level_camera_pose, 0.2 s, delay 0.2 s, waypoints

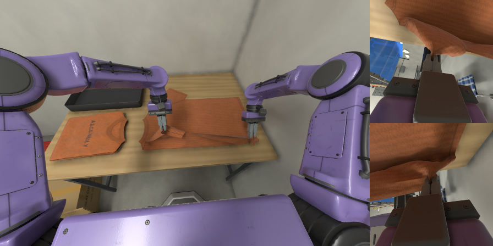R 344 554 316, 6 76 -64, 100 0 9, 7. L -98 470 307, 4 90 -43, 100 0 9, 5. Base. Head -5 55. Camera 1439, 0 82 57, 100 0 0
R586639329506576436600500509007 L475618327504590457600500509005 B500500500 E500500

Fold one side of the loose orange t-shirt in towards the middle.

R585640334506578437600500509007 L476621335504591458600500509001 E501500
